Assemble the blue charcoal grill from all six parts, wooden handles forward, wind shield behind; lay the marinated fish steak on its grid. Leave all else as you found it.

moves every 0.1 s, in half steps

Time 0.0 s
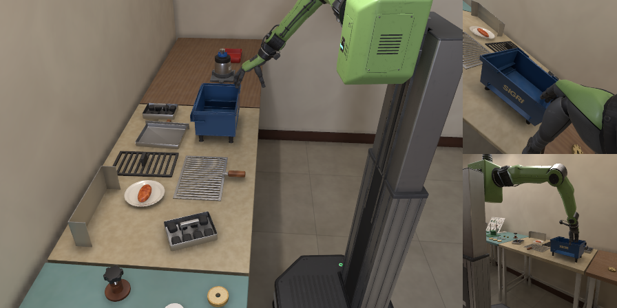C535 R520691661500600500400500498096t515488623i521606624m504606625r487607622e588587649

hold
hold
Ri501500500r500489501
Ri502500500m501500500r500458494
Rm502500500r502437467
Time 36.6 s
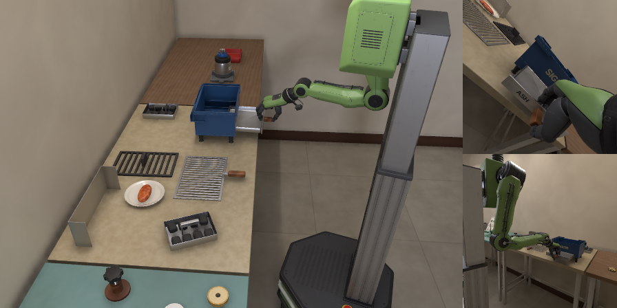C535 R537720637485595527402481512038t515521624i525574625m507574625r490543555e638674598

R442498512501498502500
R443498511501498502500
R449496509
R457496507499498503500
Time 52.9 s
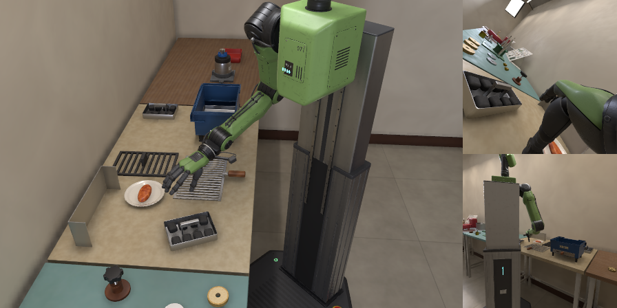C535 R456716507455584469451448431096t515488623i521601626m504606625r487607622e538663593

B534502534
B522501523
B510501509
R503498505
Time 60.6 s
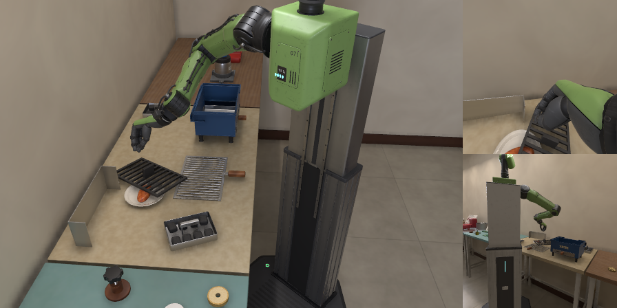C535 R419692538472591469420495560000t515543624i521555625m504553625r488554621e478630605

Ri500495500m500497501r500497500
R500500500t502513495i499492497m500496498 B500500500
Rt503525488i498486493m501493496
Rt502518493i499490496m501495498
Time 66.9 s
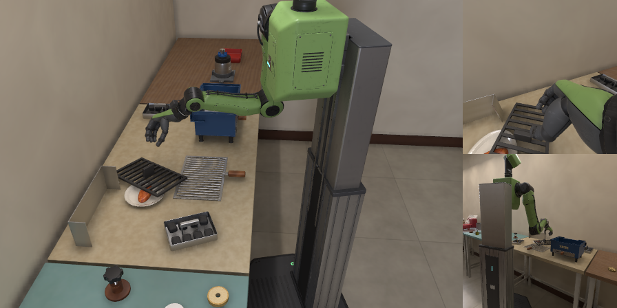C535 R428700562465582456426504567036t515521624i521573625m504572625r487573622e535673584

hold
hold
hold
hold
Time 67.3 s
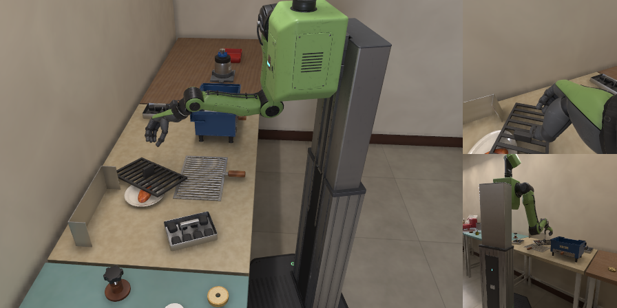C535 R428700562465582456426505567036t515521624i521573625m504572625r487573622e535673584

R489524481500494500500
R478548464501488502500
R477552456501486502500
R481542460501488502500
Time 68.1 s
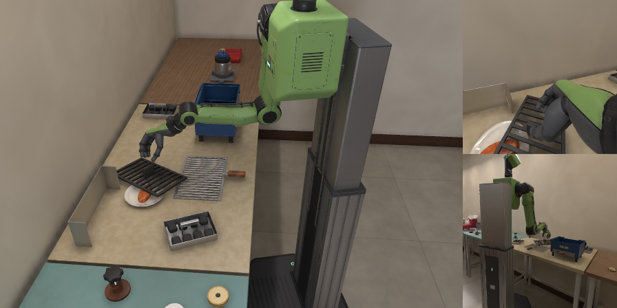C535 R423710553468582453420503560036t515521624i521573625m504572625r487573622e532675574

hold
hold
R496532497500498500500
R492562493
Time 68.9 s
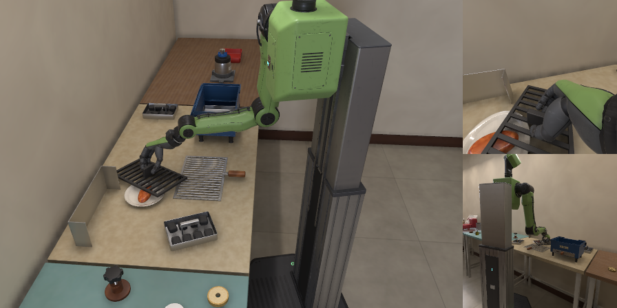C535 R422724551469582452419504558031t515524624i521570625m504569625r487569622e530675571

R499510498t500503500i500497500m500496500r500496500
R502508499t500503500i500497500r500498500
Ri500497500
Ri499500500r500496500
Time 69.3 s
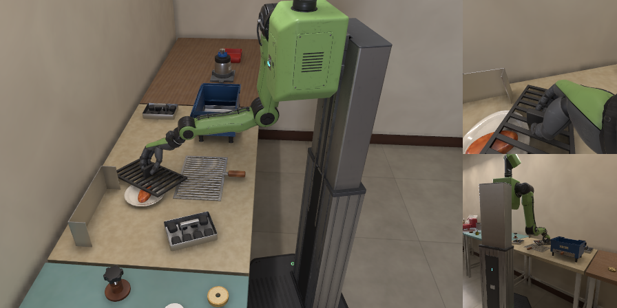C535 R422725551469582452419503558024t516527624i521567625m504565625r488565621e529675571

Rt501512497i499494499m500496499r500497501
Rt502523493i499488497m500493498
Rt503529488i500483494m500491496r500499501
Rm500493497r499499500
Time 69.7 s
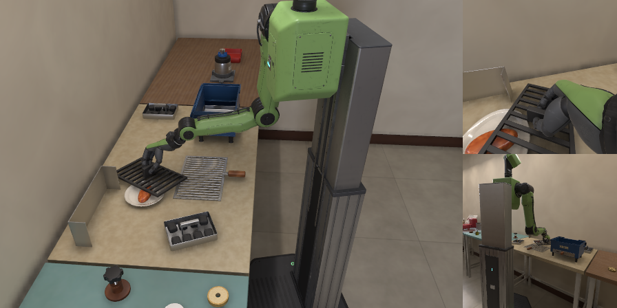C535 R422726551469582452419504558007t517538621i521560623m504560623r488562622e530675571

Rt501519492i500488496m500493498r500497500
Rt501516494i499490497m500494499r500495498
Rt501519492i499488496m501493498
R499500498500500500500t502523489i499487495m501492497r500495498
Rr501496499
Rt502525489i499485495m500491497
hold
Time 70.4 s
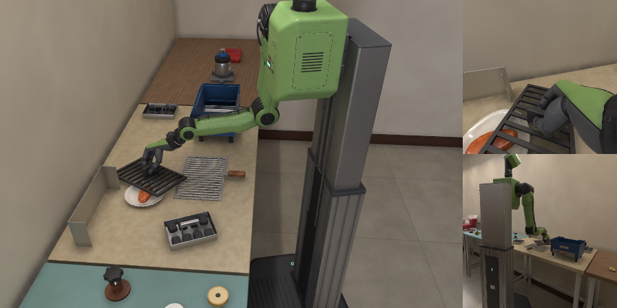C535 R422726551469582452419504558007t516538622i520559624m504560624r488560622e530675571

R499494498
R497486499
R498474501
R499458503500502500500t503527487i501482493m501488495
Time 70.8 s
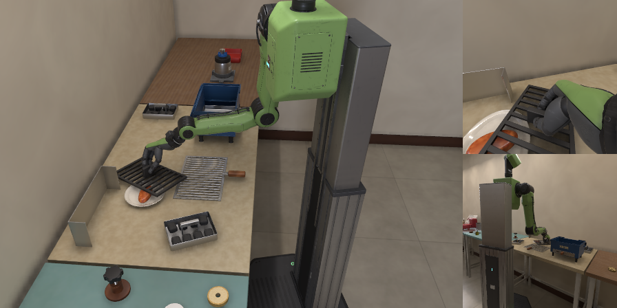C535 R422724551470583452419504558007t515538622i519559625m504559625r488559622e530675571

R502444510500504500500
R507434519500506500500
R512434534500510500500
R516436548499514498500t504529486r500497499
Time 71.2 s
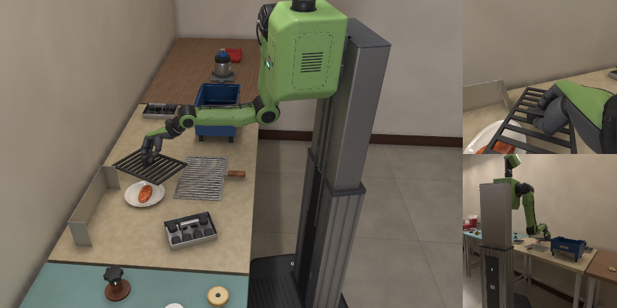C535 R423713555468583454422505562006t515537623i523558625m505559625r488559622e531674576

R521440559500516496500
R523440562502518495500
R526438563503518496500
R527438562505520496500
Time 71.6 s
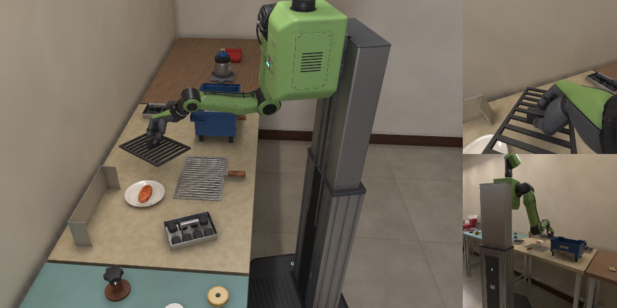C535 R427702568465584459431506572006t515537623i523558625m505559625r488559622e533671588

R527438562505520496500t506529485
R527440562505520497500
R528444558505520497500
R526448550506518499500
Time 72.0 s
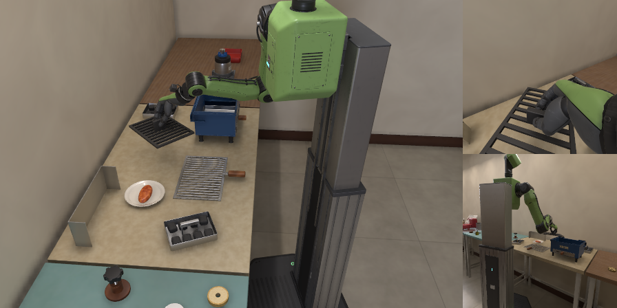C535 R432691582462587468442504582006t516537623i523558625m505558625r488559622e534665602

R523454540506516499500
R520460533506514499500
R517466525504512500500
R514472520504510500500
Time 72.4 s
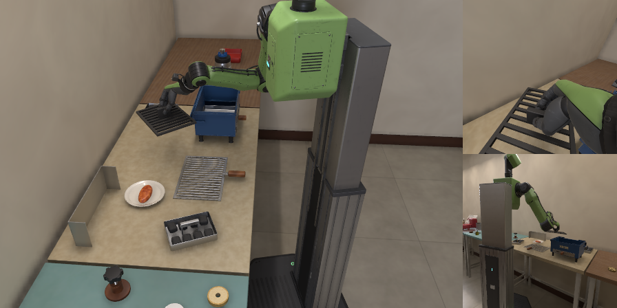C535 R436683590459588476452501587006t516537623i523558625m505558625r488559622e533660611

R511480515i497482492r500498500
R509484509502504499500
hold
R504492498500500500500t507530485r500497499
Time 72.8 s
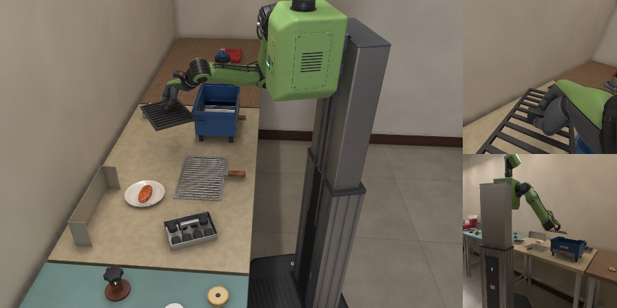C535 R437681593458588479455500589006t516537623i519559625m505558625r488558622e533658614

hold
R503494496i501482492r500495498
hold
hold
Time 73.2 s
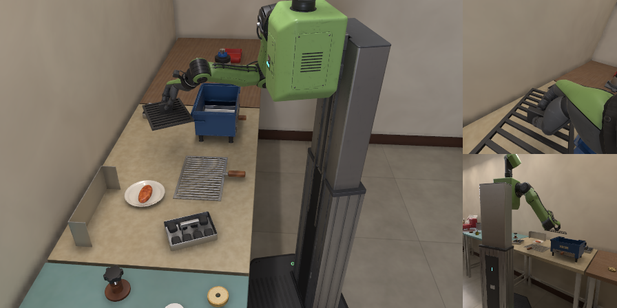C535 R437681593458588479455499589006t518538623i521559625m505557625r487555621e533658614

R504494494t504529486i499481492r500498500
R505494493
hold
hold
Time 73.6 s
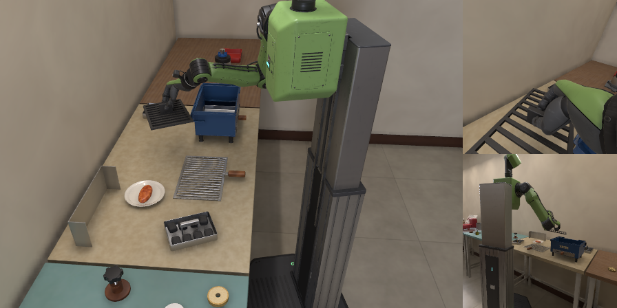C535 R437681593458588479454500589006t518538623i520560625m505557625r487554621e533658614

hold
R502488495
R502480495501498502500
R501468493504496503500
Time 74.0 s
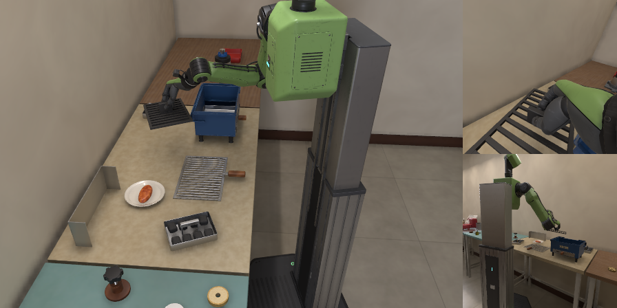C535 R437679592458588479454499589006t518538623i520560625m505557625r487554621e533658614

R500462491505496502500t502529485i500480491r501498499
R499452489506496504500
R499446489507494505500
R499444489507494505500
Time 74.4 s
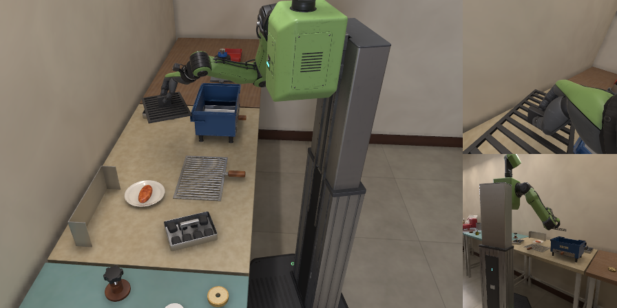C535 R436671591456588482451494587005t517538623i517560625m505557625r488554621e530657615

R501446488507494505500r500500501
R502454490504496505500
R503464492504496503500
R504472494504498503500m500491496r500498499
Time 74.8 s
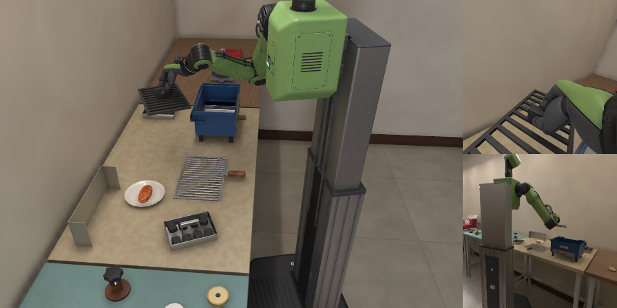C535 R436663590454587484449489585005t517538623i517560625m505557625r488554622e526656616

R502478495
R503486496m500492496r500497498
hold
hold
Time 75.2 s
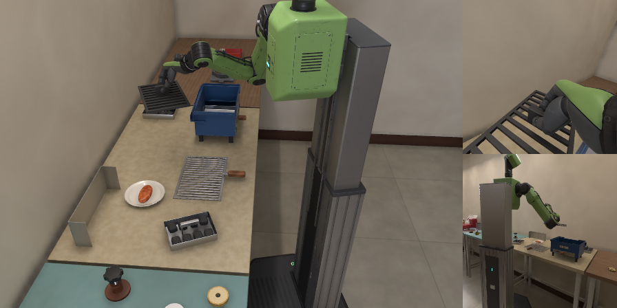C535 R436660590453587485449487585005t517538623i517560625m504557625r488553621e525655616

Rt502529485r500499500 B500500496
B500500486
B500500472
R506494499 B500500457
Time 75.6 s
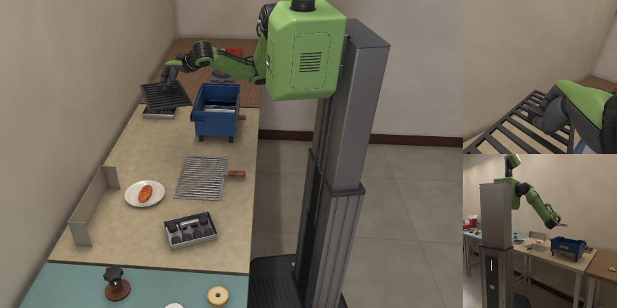C535 R438661594453587487452487587005t517538623i517559625m504557625r487553621e529655617

B500500444
R506494499 B500500434
Rt501529485i503479490 B500500429
B500500426
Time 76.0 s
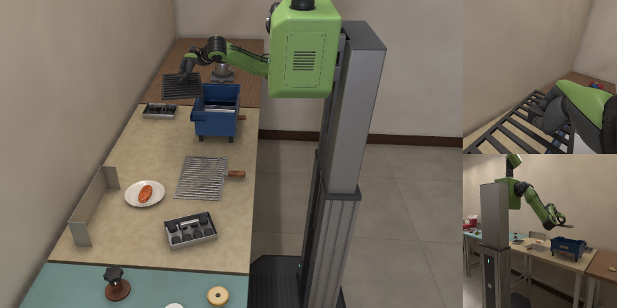C535 R454661616451587495469487594006t517538623i520560625m504557624r488553621e547655621

B500500425
Ri496483493 B500500428
Ri495487495r501493497 B500500435
B500500444
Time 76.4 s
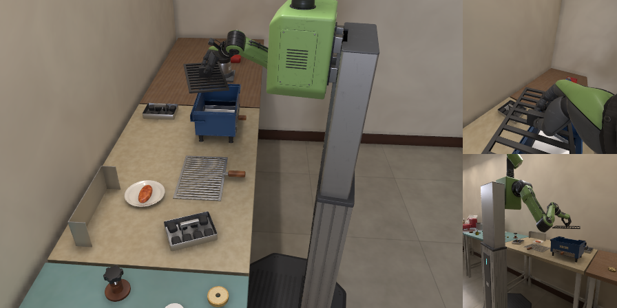C535 R476661635451587506489487599007t513536623i523557625m504557625r487557623e568655622

Rt506531485i497485493 B500500456
Ri498483492r501495498 B500500470
B500500485
R497494495
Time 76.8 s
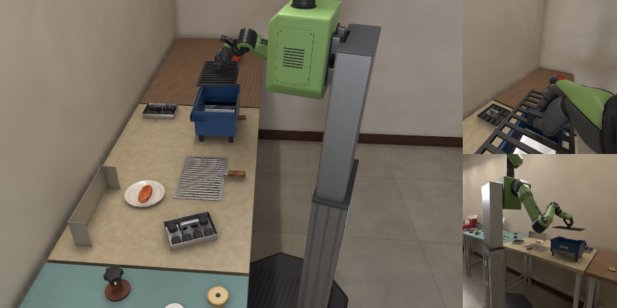C535 R487661643452587510499487599006t514536623i521558625m504557624r487555622e577655621

hold
hold
Rt506532485i499482492
hold
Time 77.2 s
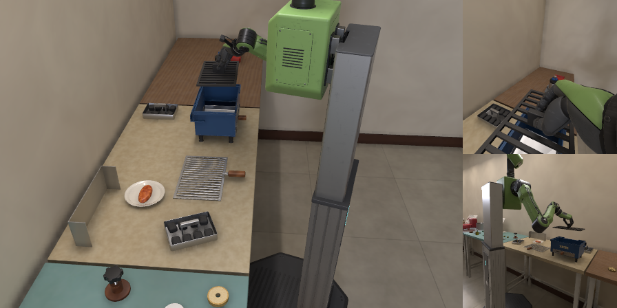C535 R487661643452587510498488599006t515536623i522558625m504557624r487555622e577655621

hold
hold
R503494496
R503504496t506532484i496483492m500493497e498510501
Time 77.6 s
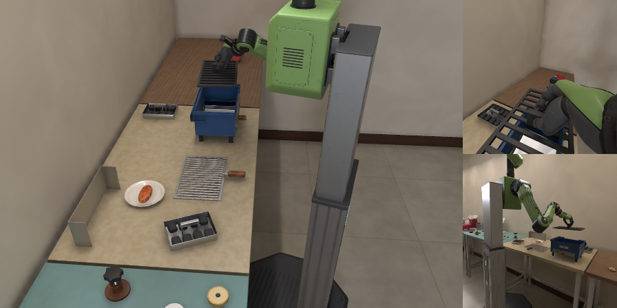C535 R487661643452587510499487599006t515536624i524558625m504557624r487555622e577655621

R503522496e498528501
R502538495e499542498
R500548496e503546496
R500544496t507532483i498482491r500497499e499546498
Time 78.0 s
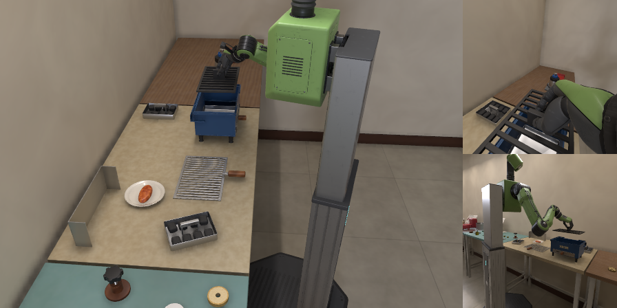C535 R487669643452587510498488599006t515536624i522558625m504556625r487554622e578662621

R500540496e497546499
R501534493e496544500
R501534493r501498499e496544500
R502526495e492544502
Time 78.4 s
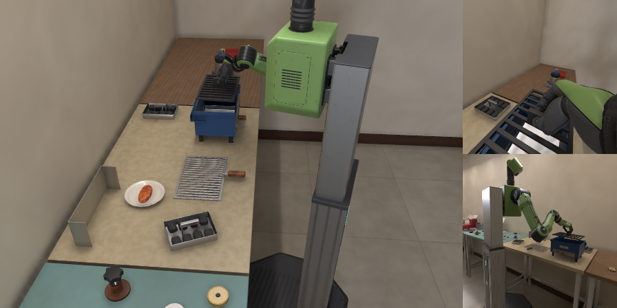C535 R487678643452587510498488599006t517537623i522559625m504557625r487554622e578671621

R500512496e490530502
Re493514499
hold
hold
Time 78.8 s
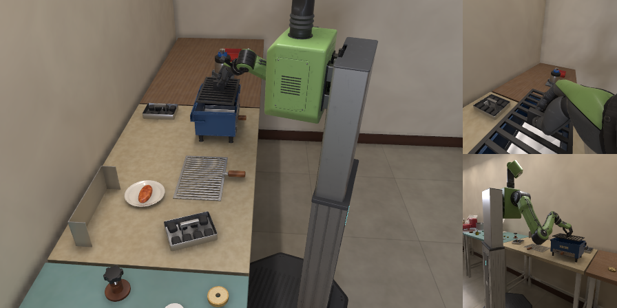C535 R487680643452587510498487599006t517537623i522559625m504557625r488555622e577675621

hold
R500496496t505531484i498479491m501492496r500497499
R498498496499498498500
R497498495501496497500
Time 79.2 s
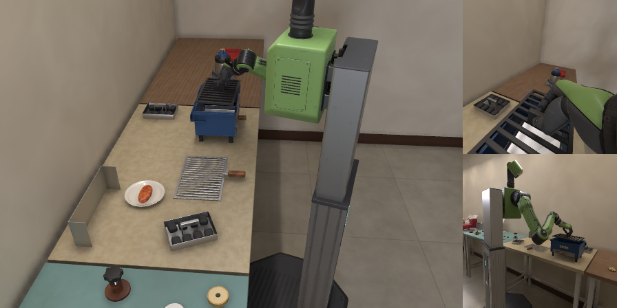C535 R486681643452587510498488599006t517538623i518559625m504557625r487554622e577675620

R495498494501496497500i502480491r500499500
R497498493t503530484r500501501
R497498495499498498500t503529485m500494497r500499499
hold
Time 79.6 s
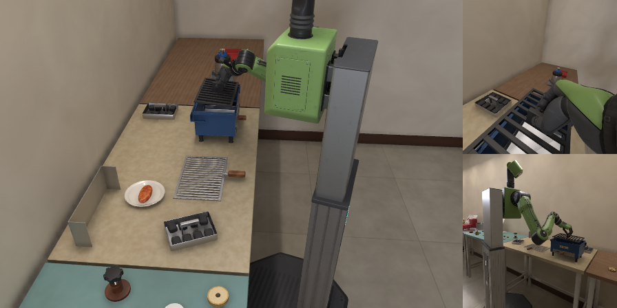C535 R486682643454588509496488599006t519538623i522559625m504557625r487555622e576676619

hold
Rt502529485m500492497r501494498
hold
Rt502531483i498479490m501492496r501496499
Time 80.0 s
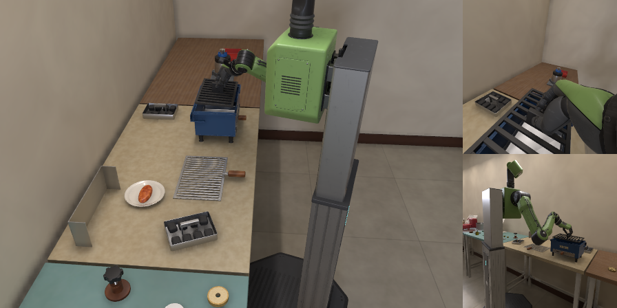C535 R486682643454588509496488599006t519538623i522559625m503557625r487554622e575677619

Rt502532483i498478490r501498499
Rr500499499
Rr500498499
Rt502532483r500497499
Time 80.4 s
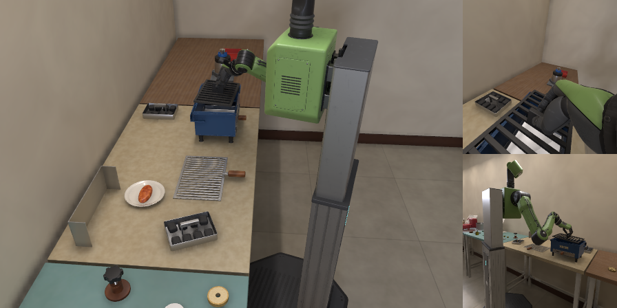C535 R486682643454588509496488599005t518538623i518560625m504557625r488553621e575676619

hold
Rr501500500
R500492496
R500488496502500499500
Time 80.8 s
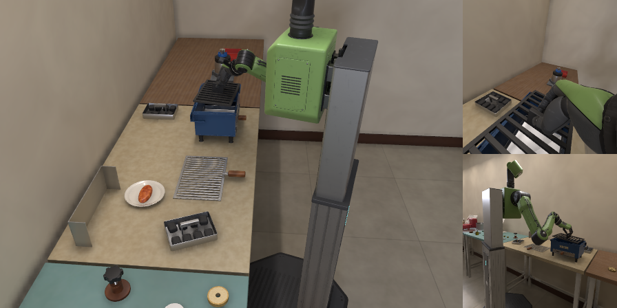C535 R486682643454588509496488599005t518538623i518560625m504557625r488553622e575677619

R500480496501500497500t501532483m500492496r500498499
R499474494502500495500
R499470494501500493500
R499474494
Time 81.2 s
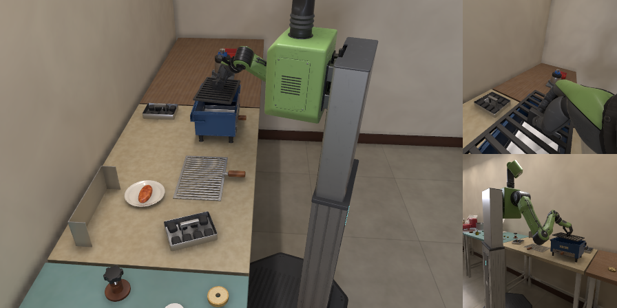C535 R485678643457590510495487599005t517538623i518560625m504557625r488553621e571677620

R500480496501500497500
R502486495
hold
Ri502477489r500499500
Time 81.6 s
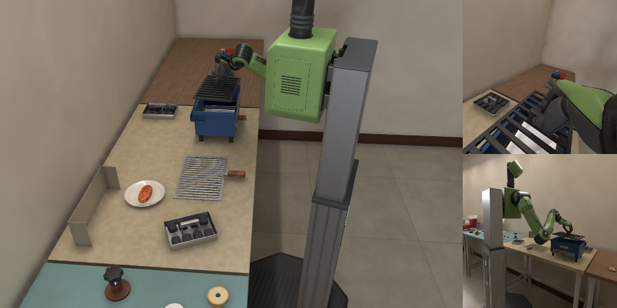C535 R485676642459590510495486599005t517538623i518560625m504557625r488553621e569677620

R501494497
Rt501533482i501476489m501491496
Rt501535480r500499500
Rm501490495r500497499
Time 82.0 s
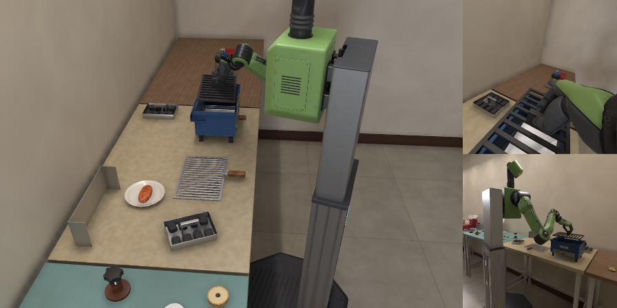C535 R485677642459590511495486599006t516538623i520559625m504557625r488556623e569677620

hold
Rr500498499
hold
hold
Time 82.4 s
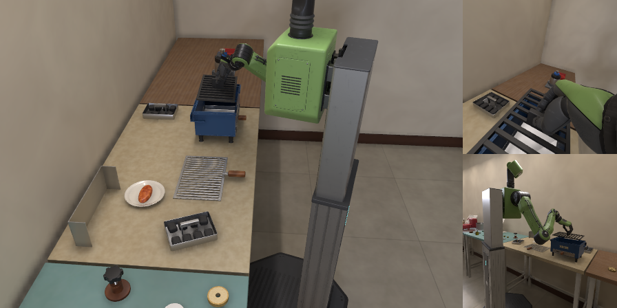C535 R485677642459590511495486599006t516538623i520559625m504557625r487556623e569677620

R500498496500498500500
R500502496502494499500r501496499
R499506494504490498500
R497508495505488497500
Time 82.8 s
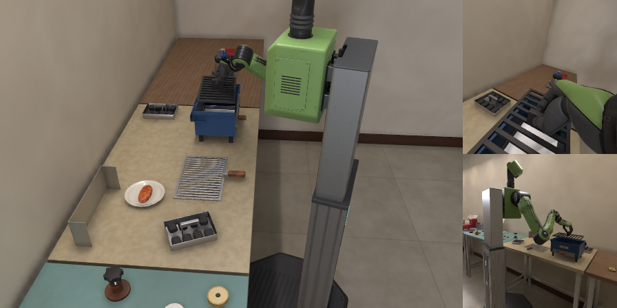C535 R485678642459591510492485599006t516538623i520559625m504557625r488555623e571677619

R500506496504490498500r500498499
R500502496502494499500
hold
hold
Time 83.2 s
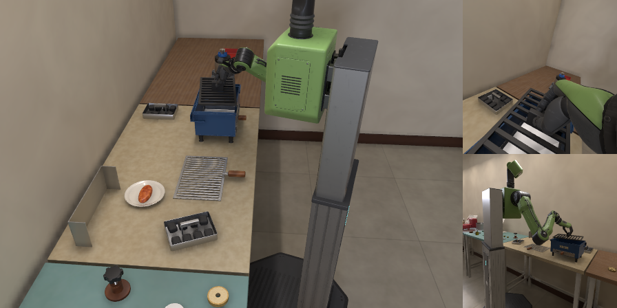C535 R485680642459591510487483598006t516538623i520559625m504557625r487556623e573677619

R502494495
hold
hold
R501486497
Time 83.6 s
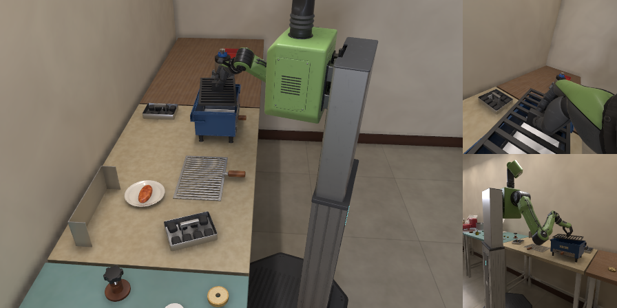C535 R485680642459591510487483598006t516538623i520559625m504557625r487556623e573677619

R500478496e496486502
R500476496e500484500
Re500488500
R503492496
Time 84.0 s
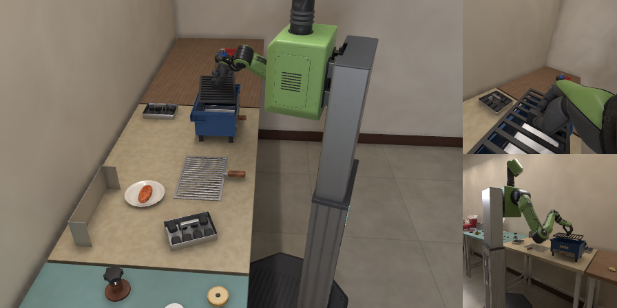C535 R485678642459591510487483598006t516538623i520559625m504557625r487556623e573675619

hold
hold
hold
B500500501
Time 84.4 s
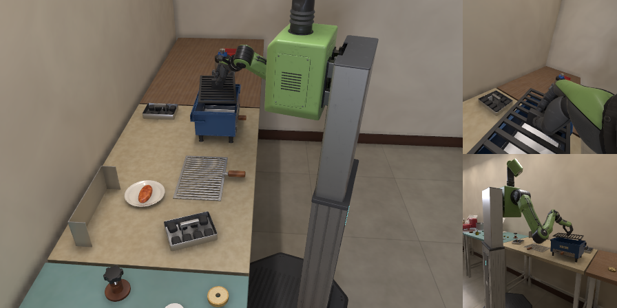C535 R485678642459591510487483598006t516538623i520559625m504557625r487556623e573675619

B500500510
B500500521
B500500526
B500500517
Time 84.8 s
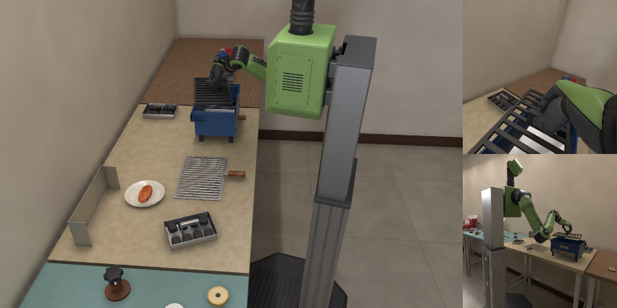C535 R478678638459591508482483597006t516538623i520559625m504557625r487556623e568675620

hold
hold
hold
hold
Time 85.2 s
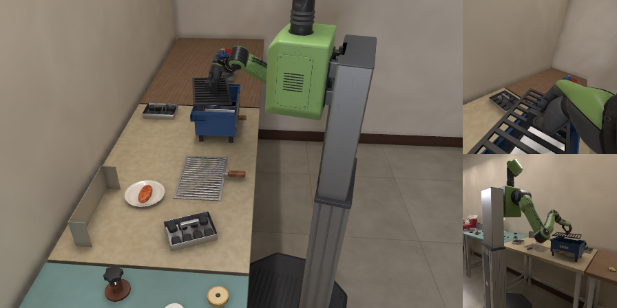C535 R478678638459591508481483597006t516538623i520559625m504558625r487556623e567675620

hold
R506490499500504500500
R512488503499508498500
R520486508498512496500
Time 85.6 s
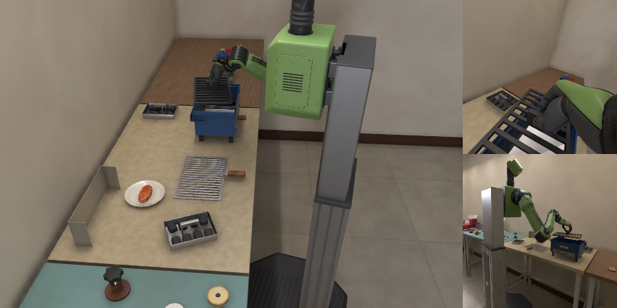C535 R480677639460591509485484598006t516538623i520559625m504558625r487556623e567674620

R520486510498516496500
R520484510498516496500
R520484508497516499500
R516486506499512498500
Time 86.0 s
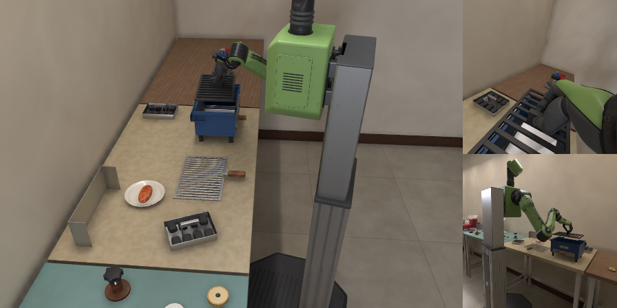C535 R484675642463592512496486599006t516538623i520559625m504558625r487556623e566672623

R512490503499508498500
hold
R503492496
hold
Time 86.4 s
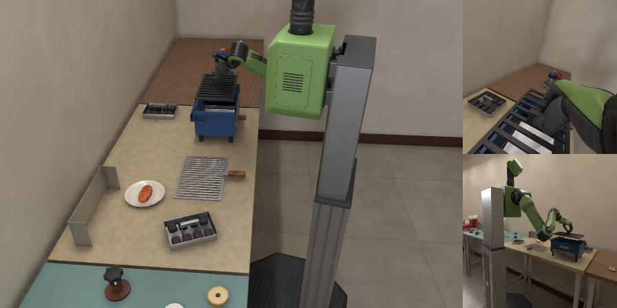C535 R485675642464592512498486599006t516538623i520559625m504558625r487556623e566672623

hold
hold
hold
R501500497e496508500
R500514496e496522500
